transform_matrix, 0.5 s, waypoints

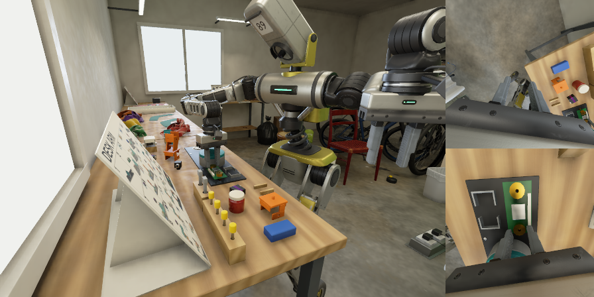R 357 -126 42, 0 1 -100, 99 -13 0, 29. L 328 391 209, 0 0 -100, 53 -85 0, 38. Base. Camera 796 471 352, -60 -73 -32, -77 64 -1
right matrix: 0.133 0.991 0.001 0.357 0.991 -0.133 0.007 -0.126 0.007 0.000 -1.000 0.042; gripper: 0.029
left matrix: 0.847 0.532 -0.004 0.328 0.532 -0.847 0.001 0.391 -0.003 -0.003 -1.000 0.209; gripper: 0.038
base: 0.000 0.000 0.000

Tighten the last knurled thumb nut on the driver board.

right matrix: -0.411 0.912 -0.002 0.361 0.912 0.411 0.004 -0.125 0.005 0.000 -1.000 0.043
